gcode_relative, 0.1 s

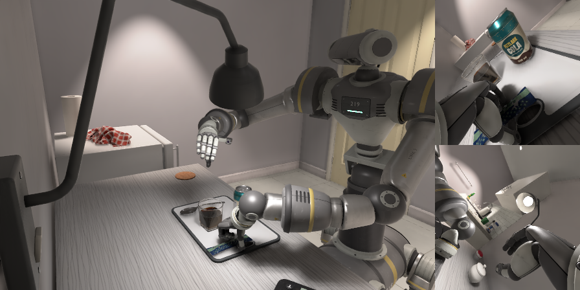R 616 -218 254, 54 47 -70, 33 65 69, 25, tips 13 21 105, 18 58 105, 3 58 105, -10 59 102, -23 61 92. L 589 -136 6, 0 0 -100, 15 99 0, 23, tips 13 -15 91, 14 -65 92, 5 -37 63, -8 -34 55, -18 -33 50. Camera 1121 415 534, -62 -73 -28, -76 65 0

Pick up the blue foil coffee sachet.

T1 G91 G1 X0.0 Y0.0 Z0.0 A0.0 B0.0 C0.0 S25.3
T2 G91 G1 X0.0 Y0.0 Z0.0 A0.0 B0.0 C0.0 S19.3
T2 M100 (index) -0.4 3.2 -0.6
